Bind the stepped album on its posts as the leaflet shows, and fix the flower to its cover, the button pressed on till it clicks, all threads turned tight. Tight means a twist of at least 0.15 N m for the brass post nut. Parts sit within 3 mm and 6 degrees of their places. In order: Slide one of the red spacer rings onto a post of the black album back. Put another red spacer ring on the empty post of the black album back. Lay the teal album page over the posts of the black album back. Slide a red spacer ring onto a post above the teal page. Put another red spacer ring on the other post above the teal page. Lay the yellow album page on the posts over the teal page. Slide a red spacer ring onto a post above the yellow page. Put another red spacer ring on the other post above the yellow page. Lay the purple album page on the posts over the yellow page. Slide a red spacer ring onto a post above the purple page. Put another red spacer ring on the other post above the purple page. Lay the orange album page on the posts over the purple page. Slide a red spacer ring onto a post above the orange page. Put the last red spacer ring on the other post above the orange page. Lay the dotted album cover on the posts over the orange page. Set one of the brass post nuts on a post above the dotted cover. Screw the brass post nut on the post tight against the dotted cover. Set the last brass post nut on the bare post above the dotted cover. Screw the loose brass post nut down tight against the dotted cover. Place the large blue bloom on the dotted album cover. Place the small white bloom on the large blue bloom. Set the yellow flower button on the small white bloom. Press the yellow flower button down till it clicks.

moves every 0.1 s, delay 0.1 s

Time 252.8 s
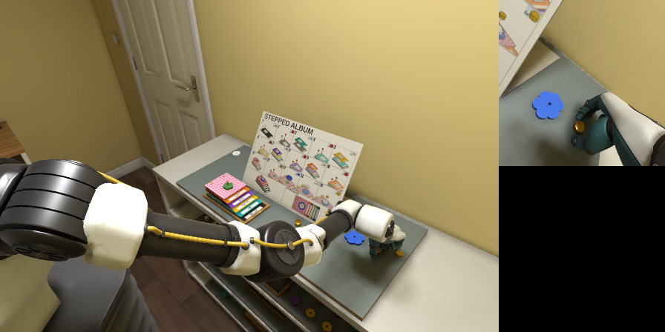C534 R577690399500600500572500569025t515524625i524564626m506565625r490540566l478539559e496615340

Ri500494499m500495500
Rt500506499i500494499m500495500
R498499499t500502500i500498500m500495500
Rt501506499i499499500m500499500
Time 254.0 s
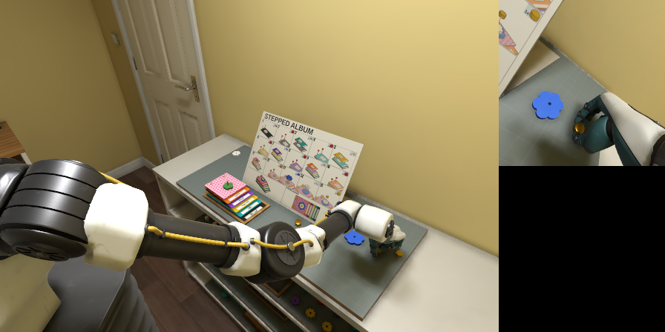C534 R577690399500600500572500569013t515529625i523557626m505558625r490540561l479540555e496615339

R498495500t501519494r500501497l500501498
R499488500
R495480500
R486473502r500501499l500501498
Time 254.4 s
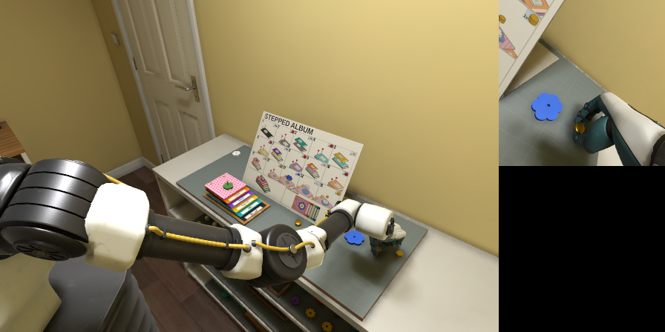C534 R577688399500600500572500569012t514530624i523557626m505558625r490541557l479540553e496615338

R472472506
R459474512
R448479516i498490496r499501499
R442483518
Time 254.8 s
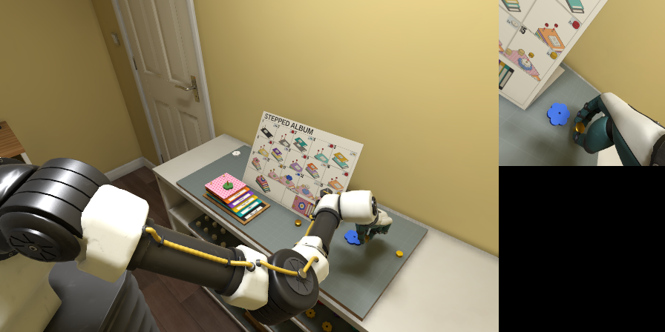C534 R562677404501600500572499569012t514530624i523557626m505558625r490542557l478541551e498617321

R439486519
R439488520
R439489520
R439489520
